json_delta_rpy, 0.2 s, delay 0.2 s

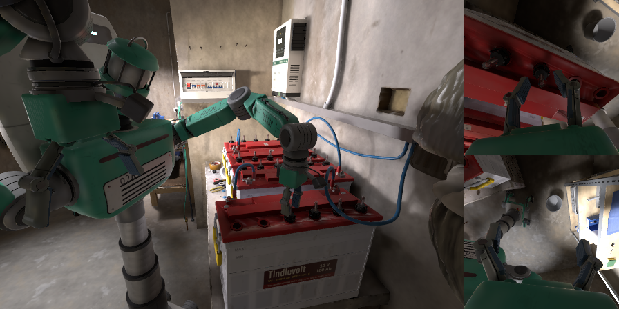R 357 -329 619, 0 0 -100, 0 -100 0, 116. L 584 65 403, 0 0 -100, -40 -92 0, 44. Base. Camera 618 -496 765, -34 88 -34, 93 36 -1

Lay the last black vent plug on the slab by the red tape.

{"left": {"position": {"x": -0.3, "y": 0.3, "z": -5.9}}}
